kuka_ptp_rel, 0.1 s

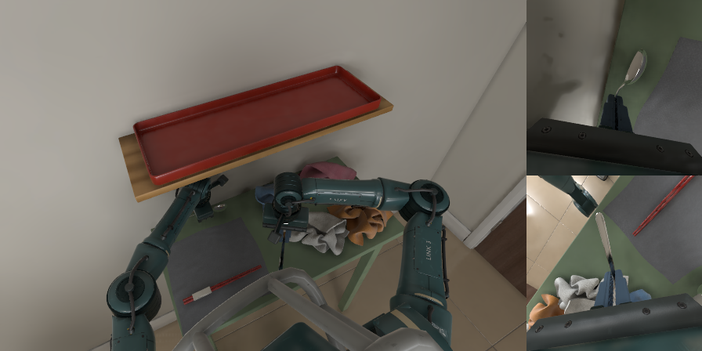R joints 99 49 -90 111 -82 93 -83, 422 -191 93, 0 0 -100, 56 83 0, 6. L joints 90 -6 -96 37 81 -74 -42, 651 -16 34, 31 1 -95, -95 -2 -31, 2. Torso joints 252. Base. Camera 53 44 836, 60 -29 -75, -44 -90 -1

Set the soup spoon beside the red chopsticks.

R: PTP_REL {A1 0.14, A2 0.00, A3 0.08, A4 0.07, A5 0.12, A6 0.12, A7 0.08}
R: GRIP(4.7)
L: PTP_REL {A1 0.99, A2 2.16, A3 -0.33, A4 5.18, A5 -0.15, A6 -0.25, A7 3.06}
L: GRIP(3.4)
SET_torso({t1 -0.9})
